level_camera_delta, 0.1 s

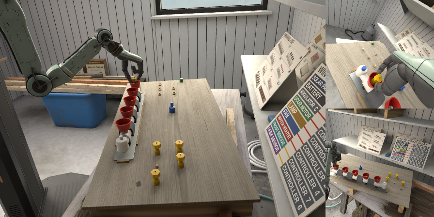R -172 414 1215, 1 100 1, 91 -2 42, 15, tips 14 32 148, 26 79 149, 8 54 84, -13 50 75. Base. Camera 1264, -3 44 90, 100 7 0

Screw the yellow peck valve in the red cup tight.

R500500500500500500488t487509500i513492500m500500500r500500499 B500500500
